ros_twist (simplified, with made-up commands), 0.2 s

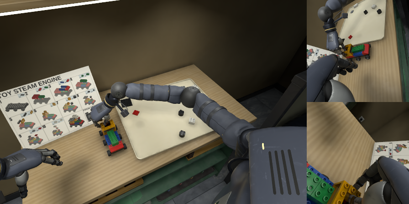R 686 -196 96, 15 -8 -98, 54 84 1, 4, tips 15 32 124, 16 57 126, 7 45 63, -10 42 56, -22 42 51. L 614 131 254, 0 0 -100, 8 100 0, 96, tips 15 12 123, 21 -106 124, 4 -106 125, -13 -107 122, -28 -104 102. Base. Camera 216 192 818, 32 -63 -71, -89 -46 2

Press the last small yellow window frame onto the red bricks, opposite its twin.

right_twist: {linear: {x: -0.004, y: 0.002, z: -0.032}, angular: {x: 0.00, y: 0.00, z: 0.00}}
right_gripper: {position: 0.000}
right_thumb: {thumb_x: 0.000, thumb_y: 0.000, thumb_z: 0.000}
right_index: {index_x: 0.000, index_y: 0.000, index_z: 0.000}
right_middle: {middle_x: 0.000, middle_y: 0.000, middle_z: 0.000}
right_ring: {ring_x: 0.000, ring_y: 0.000, ring_z: 0.000}
right_little: {little_x: 0.000, little_y: 0.000, little_z: 0.000}
left_twist: {linear: {x: 0.000, y: 0.000, z: 0.000}, angular: {x: 0.00, y: 0.00, z: 0.00}}
left_gripper: {position: 0.096}
left_thumb: {thumb_x: 0.000, thumb_y: 0.000, thumb_z: 0.000}
left_index: {index_x: 0.000, index_y: 0.000, index_z: 0.000}
left_middle: {middle_x: 0.000, middle_y: 0.000, middle_z: 0.000}
left_ring: {ring_x: 0.000, ring_y: 0.000, ring_z: 0.000}
left_little: {little_x: 0.000, little_y: 0.000, little_z: 0.000}
cmd_vel: {linear: {x: 0.000, y: 0.000}, angular: {z: 0.00}}
